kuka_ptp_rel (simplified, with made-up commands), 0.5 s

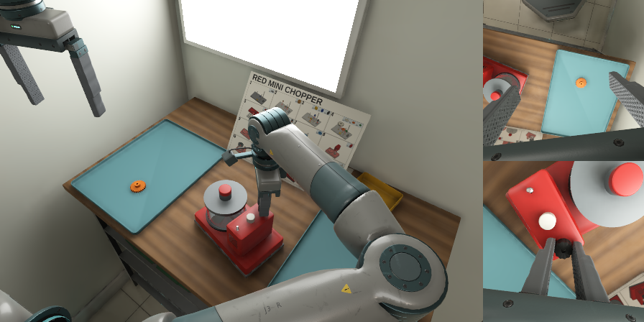R joints 114 63 -105 112 -78 92 -62, 532 -377 149, 0 0 -100, 94 34 0, 25. L joints 135 14 -84 89 -45 105 -97, 435 0 461, 0 0 -100, 0 100 0, 128. Torso joints 655. Camera 48 -456 803, 68 19 -71, 27 -96 0

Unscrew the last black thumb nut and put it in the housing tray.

R: PTP_REL {A1 -1.81, A2 0.21, A3 2.54, A4 -0.05, A5 -0.40, A6 1.07, A7 -60.01}
R: GRIP(14.3)
L: PTP_REL {A1 0.04, A2 -0.03, A3 0.01, A4 -0.13, A5 0.03, A6 0.09, A7 -0.05}
